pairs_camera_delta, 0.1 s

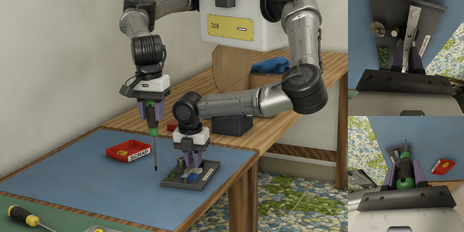R -57 -6 1532, 7 93 35, -93 -7 37, 33. L 57 131 1688, 10 90 43, 93 7 -35, 15. Base. Camera 707, -5 -95 -31

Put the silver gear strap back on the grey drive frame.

R: position x=+0 y=+0 z=+0 grip=-33 | L: position x=+0 y=+4 z=+1 grip=-5 | base forward=+0 left=+0 turn_left=+0.0
